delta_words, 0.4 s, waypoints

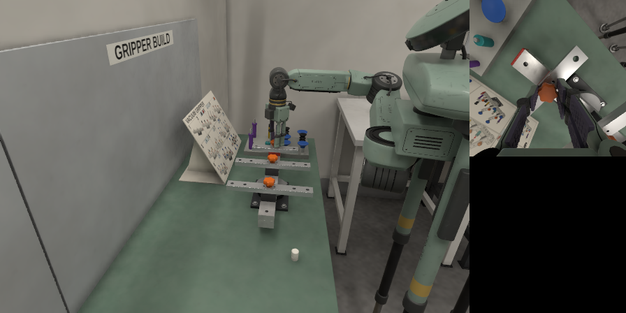R 156 489 1108, 0 100 0, 52 0 -85, 32. Base. Camera 644, -1 45 89, 100 1 0

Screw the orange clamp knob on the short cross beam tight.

R left 1 tipaway 0 open 10 B500500500
